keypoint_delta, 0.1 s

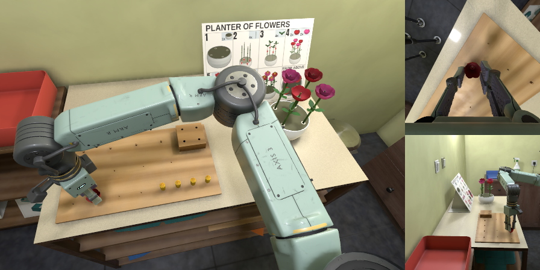R -265 572 210, 0 100 0, -72 0 69, 33. Base. Camera 629, 5 81 59, 100 -6 0

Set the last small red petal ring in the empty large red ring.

R523483511496500504503500494
